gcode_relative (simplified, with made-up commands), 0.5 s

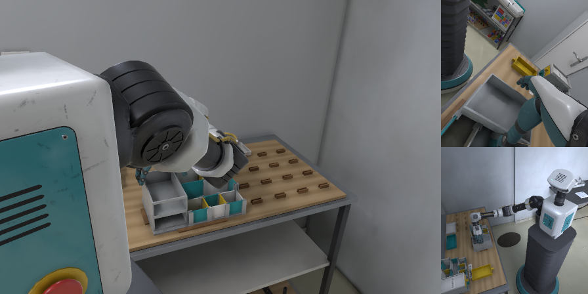R 427 -480 148, 0 -1 -100, 33 94 -1, 96, tips 15 -21 118, 21 115 119, 4 115 120, -13 116 116, -28 112 97. Base. Camera -317 -3 692, 65 -62 -44, -68 -73 3

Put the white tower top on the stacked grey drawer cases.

G91 G1 X-23.1 Y-57.3 Z21.0 A-0.2 B-0.6 C-16.2 S96.0
